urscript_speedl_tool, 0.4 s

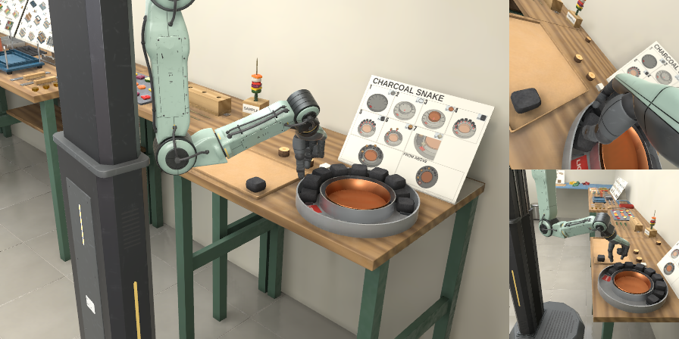R 163 748 1587, 2 100 0, 33 0 94, 29, tips 19 23 149, 20 90 150, 8 52 81, -13 51 71. Base. Camera 836, 1 43 90, 100 -3 0

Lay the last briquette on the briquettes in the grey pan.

speedl(in_tool([0.083, -0.006, -0.020, -0.01, -0.08, -0.62]), a=5)
rq_move(188)
set_thumb([0.000, 0.000, 0.000])
set_index([0.000, 0.000, 0.000])
set_middle([0.000, 0.000, 0.009])
set_ring([0.000, -0.004, 0.012])
set_base([0.000, 0.000, 0.000])
